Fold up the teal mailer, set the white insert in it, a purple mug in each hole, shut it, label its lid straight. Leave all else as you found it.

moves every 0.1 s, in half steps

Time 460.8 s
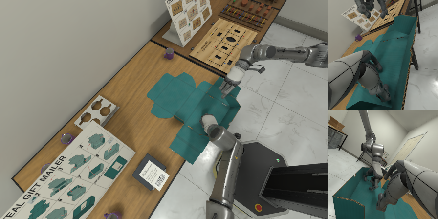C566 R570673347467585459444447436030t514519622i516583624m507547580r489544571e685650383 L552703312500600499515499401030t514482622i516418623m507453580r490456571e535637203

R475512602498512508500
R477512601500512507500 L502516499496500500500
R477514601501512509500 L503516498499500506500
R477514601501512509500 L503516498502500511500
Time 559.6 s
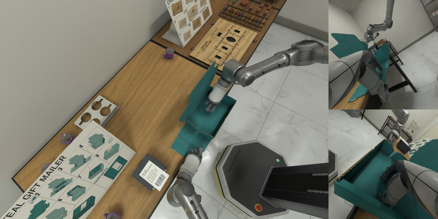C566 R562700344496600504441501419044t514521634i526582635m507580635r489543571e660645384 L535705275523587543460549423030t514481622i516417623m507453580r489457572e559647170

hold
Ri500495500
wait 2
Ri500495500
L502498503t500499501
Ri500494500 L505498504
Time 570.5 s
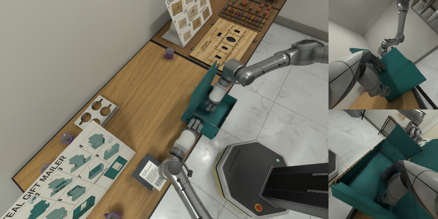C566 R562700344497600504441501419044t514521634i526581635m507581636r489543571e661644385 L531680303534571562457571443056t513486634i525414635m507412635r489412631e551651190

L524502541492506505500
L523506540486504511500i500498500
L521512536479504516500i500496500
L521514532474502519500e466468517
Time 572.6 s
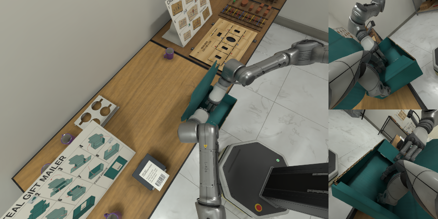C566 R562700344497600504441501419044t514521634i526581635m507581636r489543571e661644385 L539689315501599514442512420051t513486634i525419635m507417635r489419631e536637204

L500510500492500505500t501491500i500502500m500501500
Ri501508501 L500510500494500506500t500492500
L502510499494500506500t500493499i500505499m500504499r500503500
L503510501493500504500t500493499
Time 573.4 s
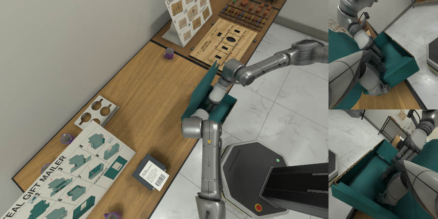C566 R562700344497600504441501419044t514521634i526581636m507581636r489543571e661644385 L538693314494600504441500419040t514480634i525423635m507422635r489425631e535637207

L500508500495498503500t500488498i500505499m500503499
L502508499496500505500t500488498i499506499m500503499r500502500
L502508499496502505500t500487498i499506499m500503500
L502506499t500487498i499506499m500503500r500502500
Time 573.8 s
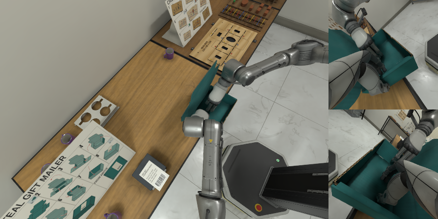C566 R562700344497600504441501419044t514521634i526581635m507581636r489543571e661644385 L538694313491600500442495419033t514476633i524427634m507426634r489427631e535637209

L502506499498500501500t500486498i500506499m500503500
Ri501507502 L502508499498500501500t500484497i500507499m500503500r500502500
L500508500t499484496i499508498m500503499r500502500
L500506500498502501500t499483496i499508498m500504499r500503500
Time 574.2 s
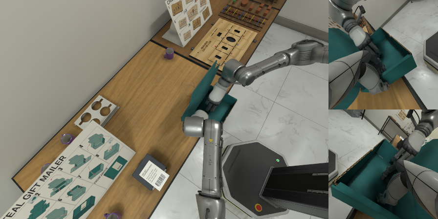C566 R562700344497600504441501419043t514521634i526581635m507581636r489543571e661644385 L537695313490599499442493419026t515472633i525430634m507429634r489429631e535637209

L502506499t499482496i499508498
L503506501t499483496i500508498m500503500
L503506501500502500500t499482495i500508498m500503500r500502500
L503506501t499481494i499509497m500504499
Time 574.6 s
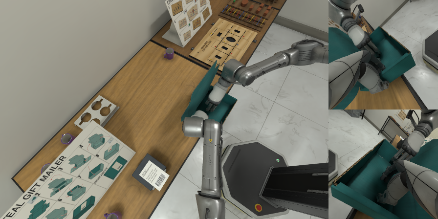C566 R562700344497600504441501419043t514521634i526581635m507581636r489543571e661644385 L537696312489599498441492420020t515469633i525433634m507432634r489432631e535636209

L500508500501502497500t499479494i499510498r500502500
Lt498478493i499511497m500504499
L501510497502502499500t498477493m500505499
L501512497503502498500t498477492i498512496
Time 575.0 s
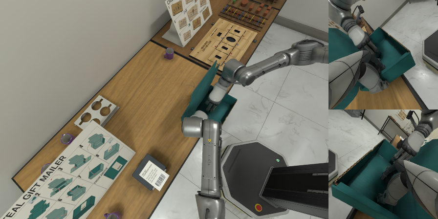C566 R562700344496600504441501419044t514521634i525581636m507581636r489543571e661644385 L537696312490599499440493420019t516468633i525433634m507432634r489434631e535636209

L498514497t498476492i498513496m499506498
L498514497501504497500t498475491
Ri502507501 L497516495t498474491i499514495m500507497
Lt502473490i498515495m500506498
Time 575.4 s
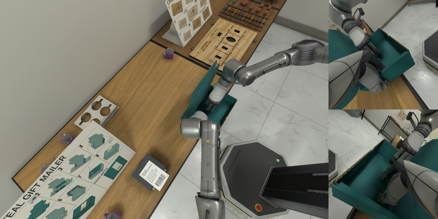C566 R562700344496600504441501419044t514521634i525581636m507581636r489543571e661644385 L537696312491600501439495421018t516467633i525432634m506432634r489433631e535636208

L497518495502502499500t502473490i498515495r500504499
L496518493t502473490
Ri501506501 L496518493501502497500t502473490
L496520493t502474491r500504499
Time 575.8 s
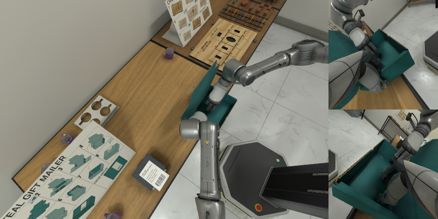C566 R562700344496600504441501419044t514521634i526581636m507581636r489543571e661644385 L536696312493600503438498422018t516466632i524431635m506432634r489434631e535636207

L496520493499502498500t502474491
Ri502505501 L495522492499502498500t502474491
L495522492499502498500t502475490r500505498
L495524492500502500500t502475490
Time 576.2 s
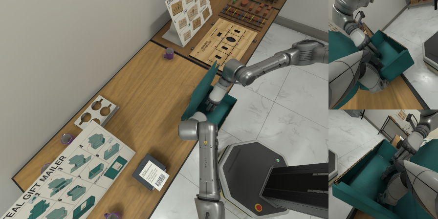C566 R562700344496600504441501419044t514521634i526582636m507581636r489543571e661644385 L536696311494600504437499423018t516465632i524430635m506431634r489433632e535636207

L495524492500502500500t502475490
L493526490499500498500t502476491r500505499
Ri501504501 L493526490499500498500t502476491
Lt502476491
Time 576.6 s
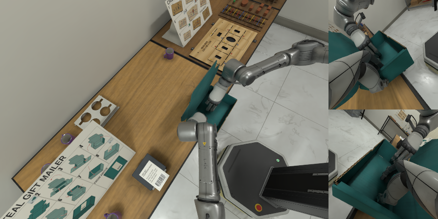C566 R562700344496600504441501419044t514521634i526582636m507581636r489543571e661644384 L536696311495600506436501423018t516464632i524430635m506430635r489433632e535636206

Lt502476491
Lt502476491r500506498
Lt502476491
Lt502476491
Ri501503501 Lt502476491
Lt502476491
Lt502476491
L496522491t502476491
L496516491t502477491
L495512492t502477491
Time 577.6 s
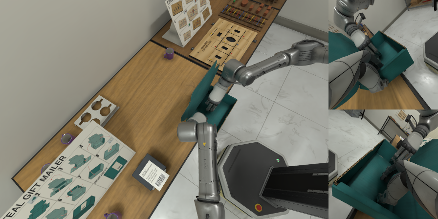C566 R562700344496600504441501419044t514521634i526581636m507581636r489543571e661644384 L536696311495600506436501423018t516464632i524429635m506430635r489433632e535636206

L495508492t502477491
Ri501503500 L496504491t502477491
L497502492t502477492
L496502493t502478492
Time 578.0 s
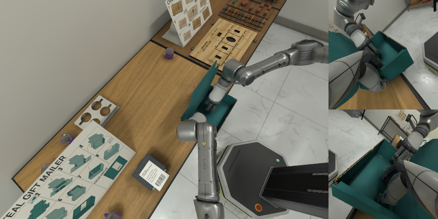C566 R562700344497600503441501419044t514521634i526582635m507581636r489543571e661644385 L536695311495600505436501423016t517463632i524430635m506430635r489433632e535636206

L497500495t502478491
Lt501479491
Lt502477491i498520494m500510497
Ri501502502 Lt502477491
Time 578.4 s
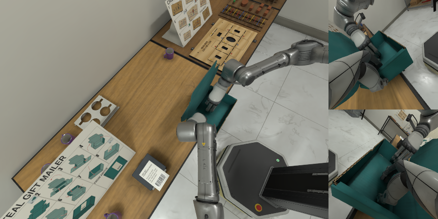C566 R562700344497600504441501419044t514521634i526581635m507581635r489543571e661644385 L536696310495600505436501423012t517461632i524432635m507433634r489435631e535636205

L500502496t502476491
Lt502476490i499517494m499508497r500504499
Ri500503501 L503502501t501478490i499515494m499507498
Lt501478490
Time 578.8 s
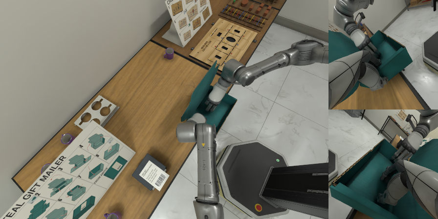C566 R562700344497600504441501419043t514521634i526580635m507581635r489543571e661644385 L535696310495600505436500423004t517458631i525437634m506438634r489438630e535636205

L503504501t501477490
Lt501477490
Lt501477490
Lt501477489
Lt501477489
Ri501504501 Lt501477490
R506508501t500502501i500497501m500496500 Lt500477490r500502499
R507488500t501504501i500495500m500495500 Lt500477490
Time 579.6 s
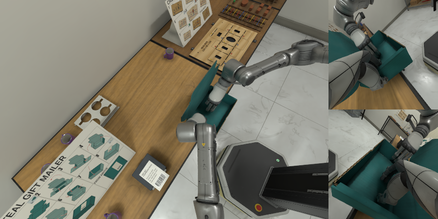C566 R562700344497600504441501419043t514521634i526581636m507580636r489543571e661644385 L535696310495600505436500423003t517458632i525437634m506438634r489438630e535636205

R508462497i500494500m500495500 Lt500477490
R505432497t501505500i500493499m500495500 Lt500477490
R506420494504500502500t501506500i500494500m500495500 Lt500477489
R505418485504500507500i500494500m500495500 Lt500477489
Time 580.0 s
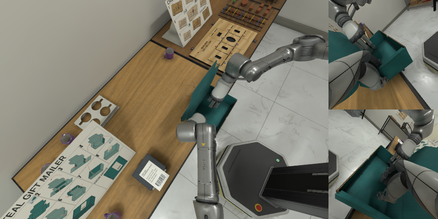C566 R563687343497600506441503419029t515528635i526572635m507573636r489543571e661640388 L535696310495600505436500423003t517458632i525437634m506438634r489439630e535636205

R503434475509498513500t501505500i500495500m500495500 Lt500477490
R501462461515498519500t501505500i500494500m500495500 Lt500477490
R502484451519500526500t501505500i500494500m500495500 Lt500477490m500507497
R501492447518498529500t501505500i500494500m500494500 Lt500477490i498515495
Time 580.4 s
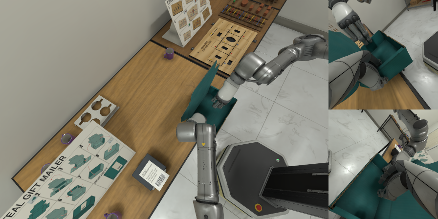C566 R563678336482597516441503419015t516534635i526565636m507566636r489543571e662641387 L535696310495600505436500423003t517458632i525437634m506438634r489438630e535636205

R500494448518498529500t501505500i500494500m500494500 Lt499477490
R498494449520498530500t501505500i500494500m500494500 Lt499477489
R500496448520498530500t501505500i500494500m500494500 Lt499477489
R500496448520500530500t501505500m500494500 Lt499477489
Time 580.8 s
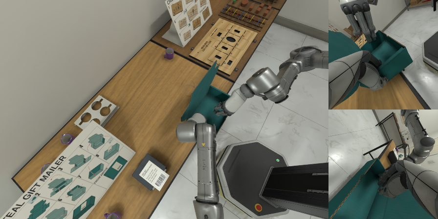C566 R562676326462588529442501419002t517540635i526557636m507559636r489543571e664652379 L535696310495600505436500423003t517458632i525438635m506438634r489439630e535636205

R492498443520500530500t501505500i500497499 Lt499477490
R481500434518498529500t500501499m500499499 Lt499477490
R466504429514498522500t501509497i499495498m500495497r500500499 Lt499477490
R451510432509500513500t502520492i497490496m499491495r500500497 Lt499477490
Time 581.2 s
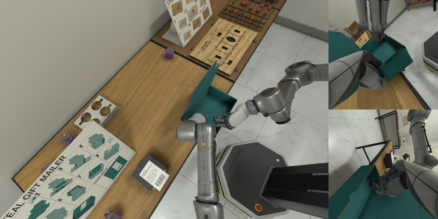C566 R556675312445574539442500419000t517544634i526555635m507554635r489543571e661662365 L535696310495600505436500423003t517458632i525438635m506438634r489439630e535636205

R449512440t502522491i497489496m499490495 Lt499477490
R459508455t501512496i498494498m499495498r500500497 Lt499477490
R474506474t500502499i499498499m500500501r500500497 Lt499477490
R491502489t500500499i499499499m500501500r500500497 Lt498477490
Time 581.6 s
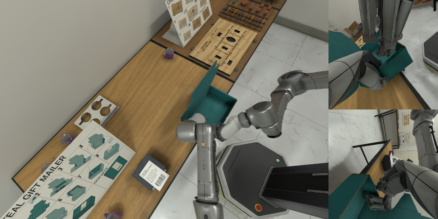C566 R547677302444572541441500419000t518546634i526555636m506552635r489544567e652665355 L535696310495600505436500423003t517458632i525438635m506438634r489439630e535636205

Rt500501499r500501497 Lt498477490
Lt498477490
Lt498477490
R502502506499496498500 Lt498477490
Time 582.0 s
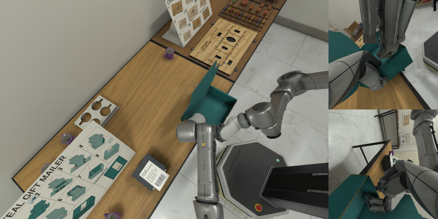C566 R547677302444572540442500419000t518545633i526555635m507553634r489545564e652665355 L535696310495600505436500423003t517458632i525438635m506438634r489439630e535636205

R503504512496490493500t500503499i499498499r500500501 Lt498477490
R504506514495488492500 Lt498477490
R503510512496490493500 L503506501t498477490
R503512508497494495500t500503500 Lt498477490
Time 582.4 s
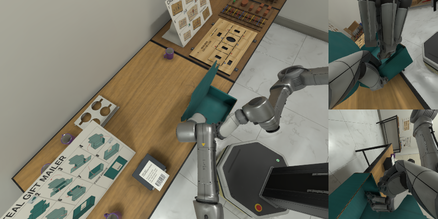C566 R547679304444576534448500415000t518545633i526555635m507553634r489545565e652661361 L535696310495600505436500423003t517458632i525438635m506438634r489439630e535636205

R502514503497496499500t500503500 L502508499t498477490
R501516502 Lt498477490
R502520503t500503499 Lt497477490i497515494
R502526503 L503510501t497477490m500507497
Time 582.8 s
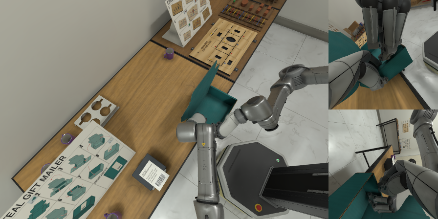C566 R547681304443576532450499414000t517544634i525553634m507553634r489545565e653661362 L535696310495600505436500423003t517458632i524438635m506438634r489438630e535636205

R502532503t501503498 Lt497477490
R502532506i501501501 Lt497478490
R503530508t501504498 Lt497478490
Ri502504502 Lt497478490
Lt497478490
Rt501505499i502505502 Lt496478490
Lt496478490
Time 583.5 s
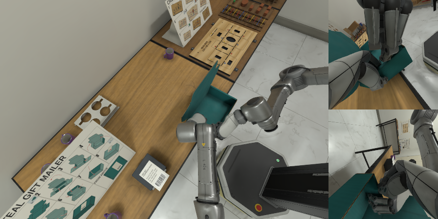C566 R547681303443576532450498414000t517540634i524550633m507553634r489545565e653662361 L535696310494600505436500423003t518457631i523437635m506438634r489438630e535636206

Lt496478490
R508518509t500501499i503509503m500503501r500500501 Lt496478490m500508496
R515498509t498487500i504519504m501517503r500499503 L503506501t496478490
R529476515t495472500i504532504m500531502r500499505 L503504501t496478490
R541448526t495470500i503538502m500532500r500499505 Lt496478491m499507497
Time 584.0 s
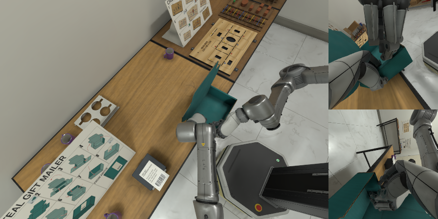C566 R550679305444576532449499414026t515527635i527568637m507571637r489544568e655661363 L535696310495600505436500423003t517457631i523437635m507438634r489438630e535636205

R555448545i499521499m499521499e537480545 L503502501t495478491
R567462566t499492499i498511498e563476557 Lt495478490
R573472579499504498500e581470562 Lt495478490m500508496
R573478584496508498500e587466558 Lt495478490
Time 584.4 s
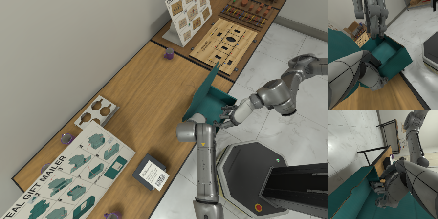C566 R563670318444577532449499414067t512509634i526592636m507592636r489543571e667656375 L535696310495600505436500423003t517457631i523437635m507438634r489438630e535636205

R570484583491516494500t500501500e589470545 L498504508t495478490
R564490580487524492500i500499500e584478531 L490504525t495478490
R553496575485530491500e576484518 L483504540t495478490
R545502569482532490500i499499500e563490509 L479504545t495479490
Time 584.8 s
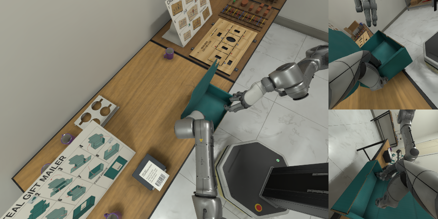C566 R577668335453582533436494424066t512510634i526592636m506592636r489543571e686651383 L533696315495600505436500423003t517457631i523437635m507438634r489438630e534636210

R540502562481532489500e554492503 L477504546t494479490
R540502558482532490500e550492501 L477502546t494479491i499515494r500501500
R539502556482532490500e549490502 L478502547t494479491
R537502557482532490500 L480504546t494479491r500502500
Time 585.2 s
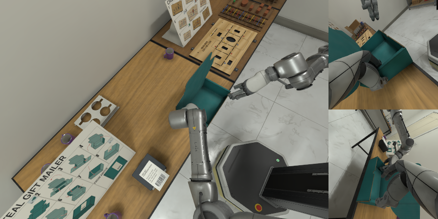C566 R586669349468590529419490442066t512510634i525592636m506592636r489543571e698648384 L528696325495600505436500423003t517458631i524438635m507438634r489438631e533635222

R537502557484532489500 L477504546t494478491
R537504557484532489500 L477502546t494478491i498514494r500503499
R538504559482532490500 L477504546t494478491
R536502560482532490500 L477504546t494478490
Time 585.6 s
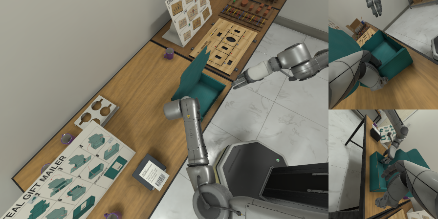C566 R595670362481596522407490465066t512510634i525592636m506592636r489543571e708645384 L523696335495600505436500423003t517458631i525438635m507438634r489438631e534633233

R538502559482532490500 L479504545t494478490
R538504559482532490500 L479504542t494478490
R537502557484532489500 L485504531t494479490
R537502557484530489500 Lt494479491
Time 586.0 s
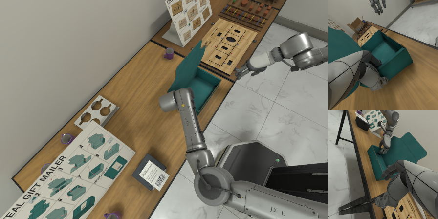C566 R603671375493599511401494490066t512510634i525592636m506592636r489543571e717639385 L518696343495600505436500423003t517458631i525438635m507438634r489438631e535631245

R535502554485528491500 Lt493479491
R530502547486526493500 Lt493479491
R522500534490520495500 Lt493479491
R510500515 Lt493479491
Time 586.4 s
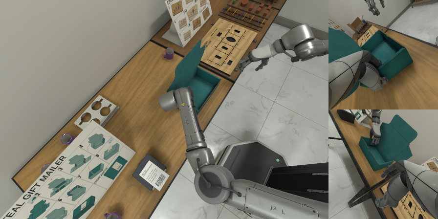C566 R610672385499600500400499509066t512510634i525592636m506592636r489543571e722635386 L518696344495600505436500423003t517458631i525438635m507438634r489438631e535631245

Lt493479491
Lt493479491
Lt493479491
Lt493479491
Lt493479491
R500498496 Lt493479491
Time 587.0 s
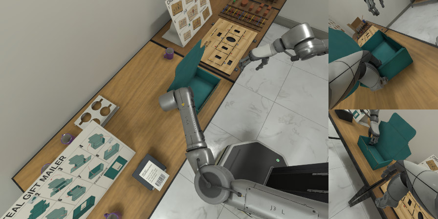C566 R610672385500600500401500510066t512510634i525592636m506592636r489543571e723635386 L518696344495600505436500423003t517458631i525438635m507438634r489438631e535631245

Lt493479491m499508496
Lt493479491r500503499
Lt493479491
R499500498 Lt493479491
L501498497t492479491
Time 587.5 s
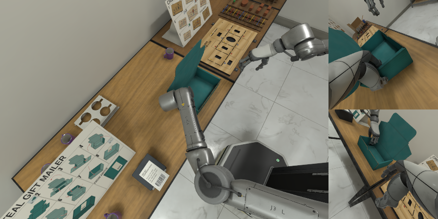C566 R610672385500600500401500510066t512510634i525592636m506592636r489543571e722635386 L518696344495600505436500423003t517458631i525438635m507438634r489438631e535631245

Lt492479491
Lt492479491
Lt492479491
Lt494482493i498512495m499507496
Lt497492497i499505498m500503498r500501500
Lt500500499i500499500m501500500r500499500
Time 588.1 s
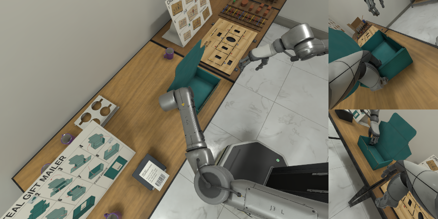C566 R610672385500600500401500510066t512510634i525592636m506592636r489543571e722635386 L518696344495600505436500423005t517458631i524437635m507437634r489438631e535631245

Lt500501500m500499500
R501498497 Lr500499500
Lt500501500i500499500m500499500r500499500
Lt500502500i500498500m500498500r500497500
Lt499507501i500493500m500493500r500493500
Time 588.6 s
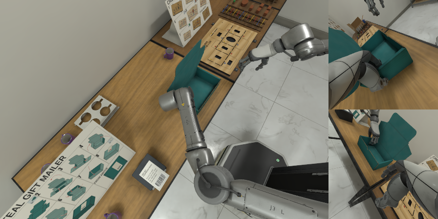C566 R610672385500600500401500510066t512510634i525592636m506592636r489543571e722635386 L518696344495600505436500423009t517461631i525435635m507435634r489436631e535631245

Lt498512502i500488500m500490501r500490500
Lt498514502i500488500m500489501r500489500
Li500493500r500491500
Lm500496500
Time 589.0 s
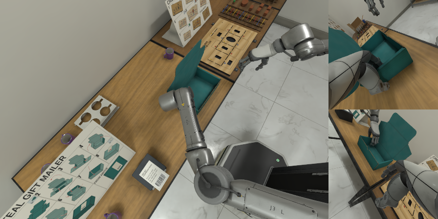C566 R610672385500600500401500510066t512510634i525592636m506592636r489543571e722635386 L518696344495600505436500423036t514475634i525422635m507423635r489423631e535631245

hold
hold
hold
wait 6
L501484497
